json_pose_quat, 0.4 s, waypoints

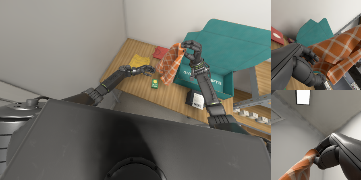R 495 -140 1235, 18 97 18, -3 -17 98, 0, tips 13 38 102, 17 48 105, 4 45 104, -11 42 102, -23 44 92. L 487 -38 1019, -44 -89 7, -90 44 0, 37, tips 13 -15 104, 18 -64 105, 3 -64 105, -11 -64 102, -23 -66 92. Base. Camera 112 10 1538, 40 7 -91, 18 -98 0
{"right": {"position": [0.495, -0.140, 1.235], "rotation": [0.068, 0.058, 0.639, 0.764], "gripper": 0.000, "thumb": [0.013, 0.038, 0.102], "index": [0.017, 0.048, 0.105], "middle": [0.004, 0.045, 0.104], "ring": [-0.011, 0.042, 0.102], "little": [-0.023, 0.044, 0.092]}, "left": {"position": [0.487, -0.038, 1.019], "rotation": [0.621, 0.361, -0.580, 0.386], "gripper": 0.037, "thumb": [0.013, -0.015, 0.104], "index": [0.018, -0.064, 0.105], "middle": [0.003, -0.064, 0.105], "ring": [-0.011, -0.064, 0.102], "little": [-0.023, -0.066, 0.092]}, "base": [0.000, 0.000, 0.000]}

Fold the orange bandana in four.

{"right": {"thumb": [0.015, 0.051, 0.096], "index": [0.017, 0.036, 0.101], "middle": [0.004, 0.042, 0.103]}, "left": {"position": [0.478, -0.055, 1.020], "thumb": [0.012, -0.015, 0.104]}}
